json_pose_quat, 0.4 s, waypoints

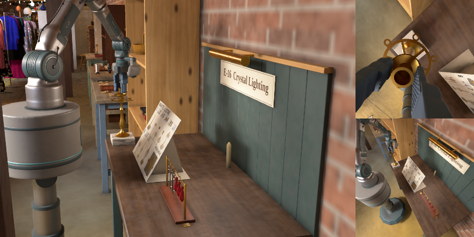R 489 287 293, 0 0 -100, 32 -95 0, 39. Base. Camera -264 -1781 681, 45 86 -24, 89 -46 0
{"arm": {"position": [0.489, 0.287, 0.293], "rotation": [0.001, 0.986, 0.164, 0.002], "gripper": 0.039}, "base": [0.000, 0.000, 0.000]}

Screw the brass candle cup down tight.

{"arm": {"position": [0.487, 0.290, 0.292], "rotation": [0.002, 0.991, 0.132, 0.000], "gripper": 0.024}}
